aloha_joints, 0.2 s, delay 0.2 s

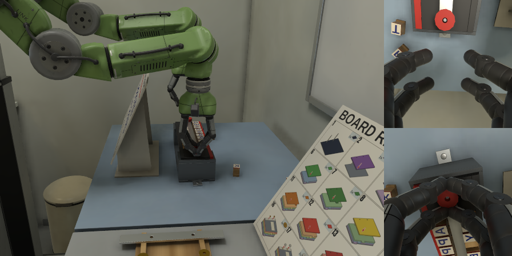R joints -10 -6 33 71 138 121 -21, 475 -125 93, 0 0 -100, -98 18 0, 0, tips 19 -7 146, 18 5 146, -18 6 146, -18 -6 146. L joints -5 -22 68 49 40 -118 47, 469 166 131, -1 0 -100, -100 -4 1, 33, tips 19 24 146, 18 -25 147, -18 -24 146, -18 24 147. Torso joints 832. Base. Camera 374 -883 434, 11 93 -36, 99 -11 2
[-0.083, -0.384, 1.185, 0.864, 0.691, -2.056, 0.812, 0.26, 0.019, 0.024, 0.146, 0.018, -0.025, 0.147, -0.018, -0.024, 0.146, -0.018, 0.024, 0.147, -0.183, -0.101, 0.576, 1.237, 2.413, 2.117, -0.362, 0.00, 0.019, -0.007, 0.146, 0.018, 0.005, 0.146, -0.018, 0.006, 0.146, -0.018, -0.006, 0.146, 0.832, 0.000, 0.000, 0.000]

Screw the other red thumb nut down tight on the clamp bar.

[-0.083, -0.384, 1.185, 0.864, 0.691, -2.056, 0.812, 0.26, 0.019, 0.024, 0.146, 0.018, -0.026, 0.146, -0.018, -0.024, 0.146, -0.018, 0.024, 0.147, -0.183, -0.054, 0.476, 1.312, 2.393, 2.153, 0.602, 0.00, 0.019, 0.002, 0.143, 0.018, -0.009, 0.140, -0.018, -0.009, 0.140, -0.018, 0.007, 0.140, 0.832, 0.000, 0.000, 0.000]
